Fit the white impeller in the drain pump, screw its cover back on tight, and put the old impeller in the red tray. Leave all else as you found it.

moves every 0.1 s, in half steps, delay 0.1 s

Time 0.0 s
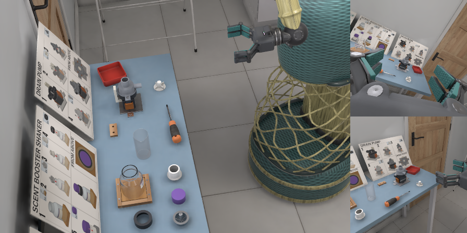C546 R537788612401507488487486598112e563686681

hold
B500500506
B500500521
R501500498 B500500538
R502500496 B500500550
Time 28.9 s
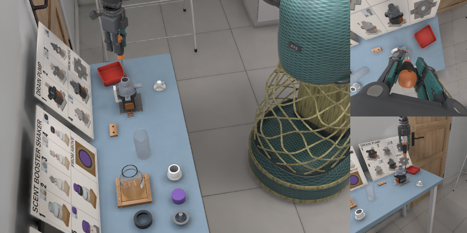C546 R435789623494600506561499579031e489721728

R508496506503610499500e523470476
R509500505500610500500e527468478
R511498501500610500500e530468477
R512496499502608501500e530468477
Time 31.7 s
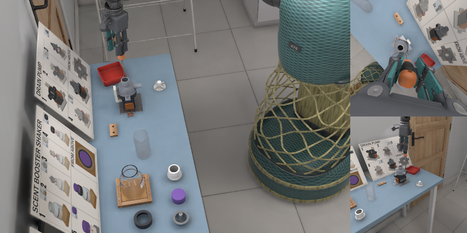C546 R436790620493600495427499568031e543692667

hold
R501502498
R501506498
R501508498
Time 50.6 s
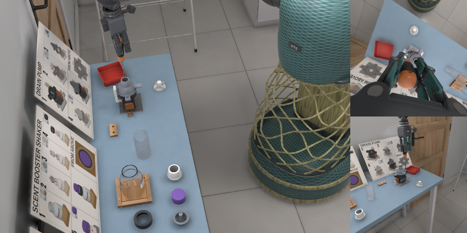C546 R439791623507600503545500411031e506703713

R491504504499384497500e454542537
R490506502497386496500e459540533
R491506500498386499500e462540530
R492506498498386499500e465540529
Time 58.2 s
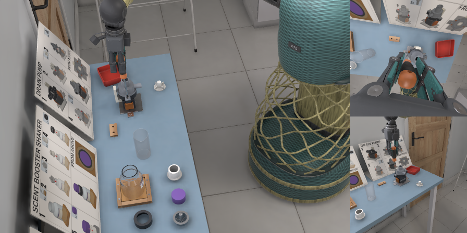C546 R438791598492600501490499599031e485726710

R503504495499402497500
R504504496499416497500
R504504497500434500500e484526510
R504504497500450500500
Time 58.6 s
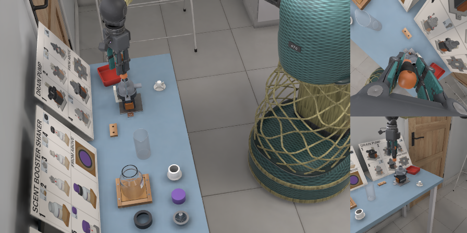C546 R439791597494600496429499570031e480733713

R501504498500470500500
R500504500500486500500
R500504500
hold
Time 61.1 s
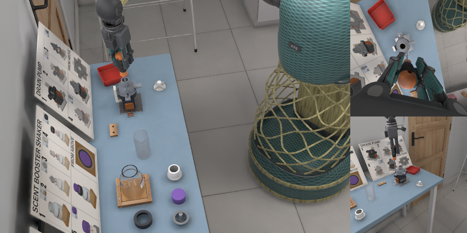C546 R443789601506600505578498437031e503708697

R508498493500610500500
R507498490500610500500
R504498488500610500500e544474466
R501498489500610500500e545476464
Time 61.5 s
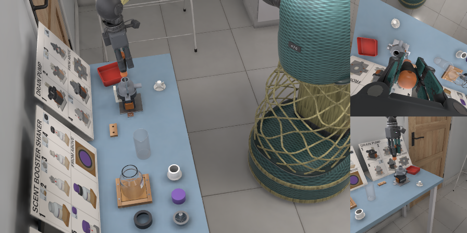C546 R444789598507600498505498400031e513702690

R498500490500610500500e550476458
R497498492502610501500e556478452
R497496492502610501500
R495498493502608501500
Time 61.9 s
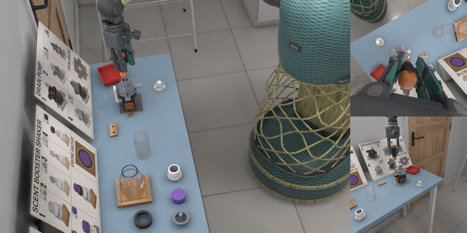C546 R443789597505600494436498423031e521698682

R492500494502610501500
R491500495501610503500
R492498498501610503500e556502434
R491498500501608503500
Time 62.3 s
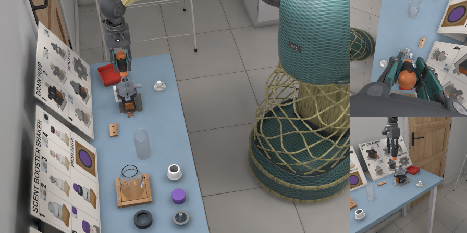C546 R442789596498600493400498496031e534696668

R490500502500596500500
R493500501500580500500
R497500501502554501500
R499502502502534501500
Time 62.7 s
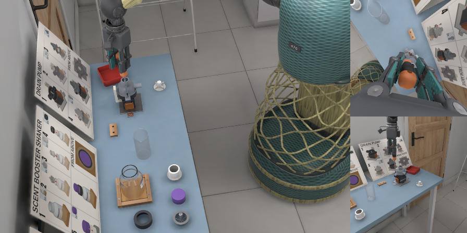C546 R440789596494600495420498559031e544699654

R500504500500518500500
R500504500
hold
hold
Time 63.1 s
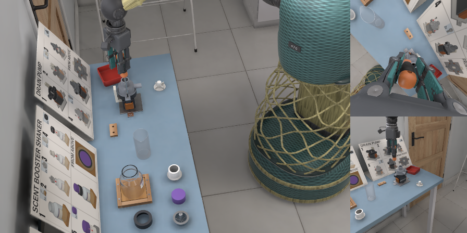C546 R439790596494600496427498568031e546701651

hold
R500502500
R499506502
R501508503
R502508501500496500500
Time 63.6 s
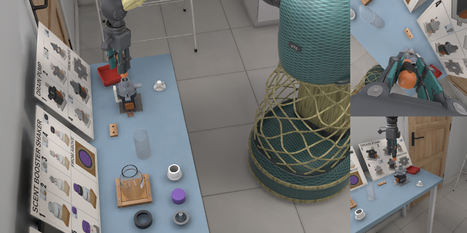C546 R439791596494600496427498568031e545701651

R504506497500472500500
R506504496500444500500
R507504499498416499500e457482563
R509504500499396497500
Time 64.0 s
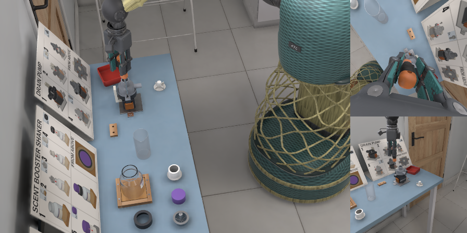C546 R440792596494600495414497551031e543699654

R511504501499388497500
R511504501499386497500e432494582
R510504503497386496500
R508504506497386496500
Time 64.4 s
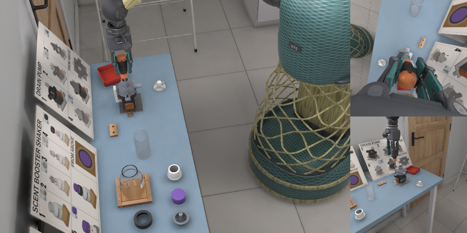C546 R443792596499600494408497461031e528697674

R507504508497386496500
R507504508499384497500
R504504509499384497500e433528558
R502504510499386497500e433532556
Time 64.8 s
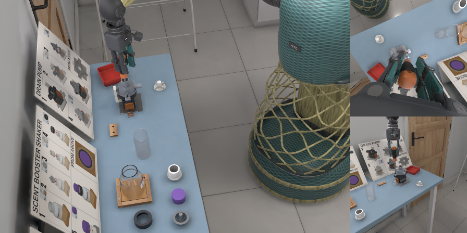C546 R444792598505600496461498408031e519699684

R499504511497386496500
R497504510497384496500
R496504507497384496500
R495504506497386496500e449536535
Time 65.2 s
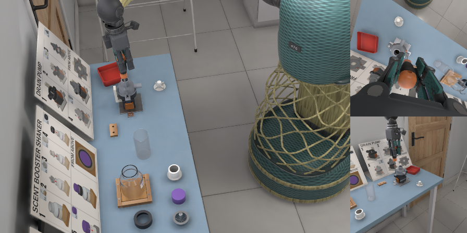C546 R443792600506600502545499411031e507705693

R493504505497386496500e450538533
R492504503497384496500e455538531
R491504500497384496500
R490504497499386497500
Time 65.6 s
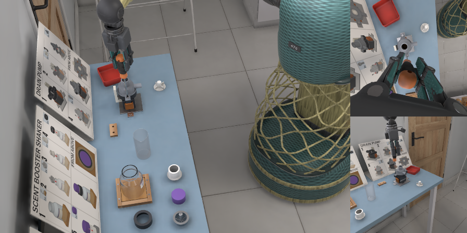C546 R441791601502600507597499477031e498712700

R491504495499386497500e461538525
R494504495499386497500e461540525
R495504493500388496500e466536523
R496504491500390496500e469536522
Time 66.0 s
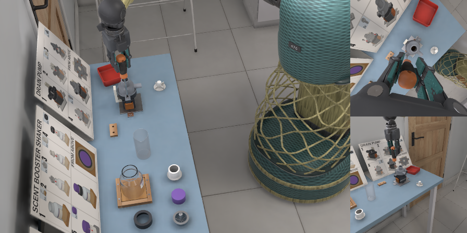C546 R439791600496600508580499560031e491719705

R498504490499390497500e471534521
R500504491499390497500e473534522
R503504490499392497500e471536521
R503504490499392497500e471538521
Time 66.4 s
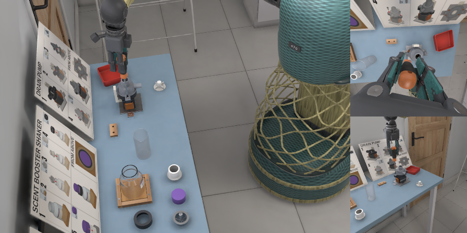C546 R438791598492600503509498600031e485726709

R505504491499396497500e475534519
R506504492499406497500e478532516
R507504495498426499500e482526513
R506504496498444499500e487522512
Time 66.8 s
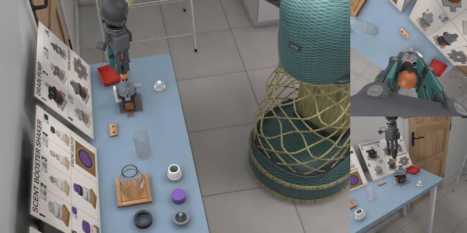C546 R439791597492600498437497578031e480732712

R504504497498462499500
R504504497499480497500
R501504498499492497500
hold
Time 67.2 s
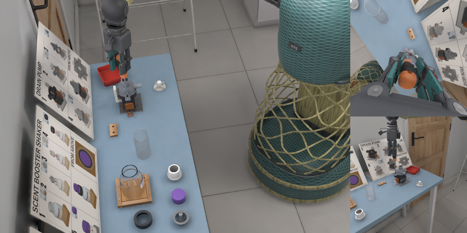C546 R439791596494600495417497556031e479735714

hold
R501496498500500500500
R501488498502504501500
R500482500502524501500
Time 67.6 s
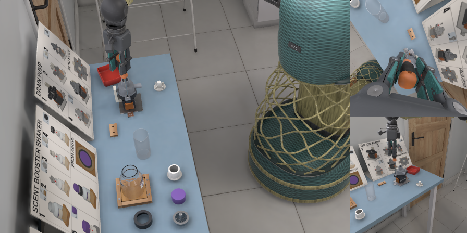C546 R439791596494600495416497554031e479735714

R499484502500548500500
R496492504500574500500e514478489
R495498506500594500500e516476486
R495500509502606501500e520470483
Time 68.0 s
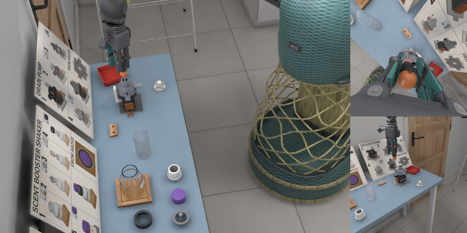C546 R439788597493600498439497579031e481731712

R500498509502608501500e523468480
R502498510502610501500e525468481
R502498510500610500500e525470481
R504498509500610500500e525470481
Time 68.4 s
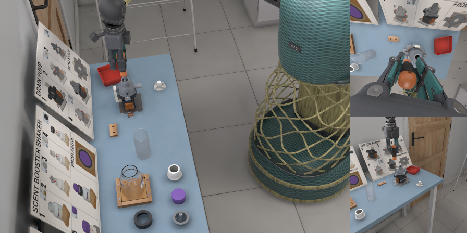C546 R438789599494600504517497599031e486725708

R507498508502610501500e525470481
R510498507502610501500
R511498505500610500500
R512498504500610500500
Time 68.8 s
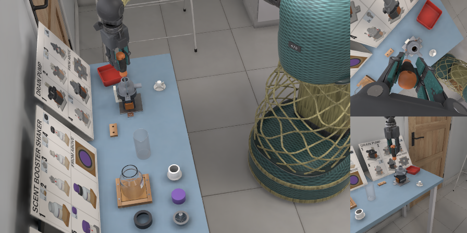C546 R439789601498600507585497553031e492718704

R511498501501610498500e529474483
R512498499501610498500e529476483
R510498498502608501500e534472481
R511496496502610501500e538468479
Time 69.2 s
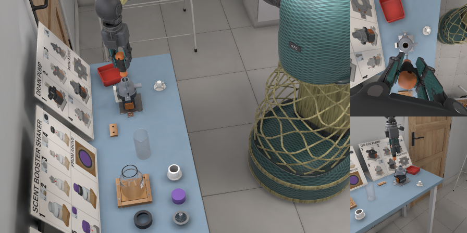C546 R441789601505600506596497472031e498712700

R511498492500610500500e539468475
R509498491500610500500e543468473
R506498492502608501500e545470469
R503498490502608501500
